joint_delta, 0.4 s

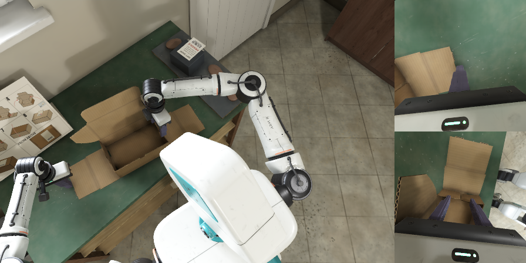R joints 103 13 -98 79 104 -84 -29, 496 -15 90, 1 6 -100, -100 -6 -1, 61. L joints 103 60 -111 87 97 -80 19, 493 399 12, 0 0 -100, 10 100 0, 0. Torso joints 205. Base. Camera 52 79 1052, 33 -21 -92, -51 -86 1

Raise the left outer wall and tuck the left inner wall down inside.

R486499490501491510492499 L497493502500502501506500 T499 B500500500
